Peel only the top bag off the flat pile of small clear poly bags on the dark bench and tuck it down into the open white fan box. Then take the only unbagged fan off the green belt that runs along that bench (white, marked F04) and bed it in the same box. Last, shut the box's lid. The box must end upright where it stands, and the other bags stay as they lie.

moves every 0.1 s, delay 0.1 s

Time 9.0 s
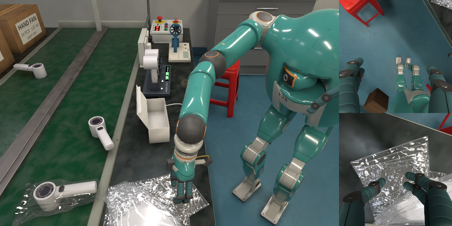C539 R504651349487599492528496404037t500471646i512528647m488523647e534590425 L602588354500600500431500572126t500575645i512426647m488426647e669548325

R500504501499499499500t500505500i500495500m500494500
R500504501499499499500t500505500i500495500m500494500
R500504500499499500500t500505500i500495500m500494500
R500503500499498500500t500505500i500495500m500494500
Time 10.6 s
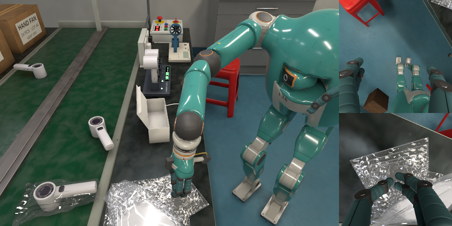C539 R504651350489599488532492406001t500487646i512507647m488504648e530590429 L602588354500600500431500572126t500575645i512426647m488426647e669548325

Rt500504499i500498499
Rt500508497i500496498m500494497
Rt500511496i500495497m500492496
Rt500511496i500494497m500491496
R500501501
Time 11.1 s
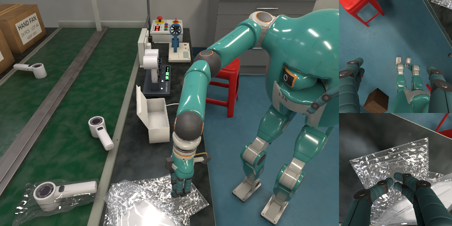C539 R504651349489599487532491406000t500487646i512504647m488503648e531591429 L602588354500600500431500572126t500575645i512426647m488426647e669548325

R501498501
R502493501
R503487501
R506482501
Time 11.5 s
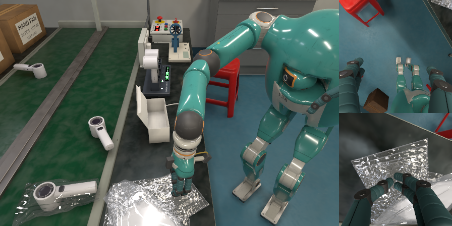C539 R505650350489599488532492405000t500488646i512504646m488503648e530590430 L601588354500600500431500572126t500575645i512426647m488426647e669548325

R509478502
R511476503
R513476503
R511480503
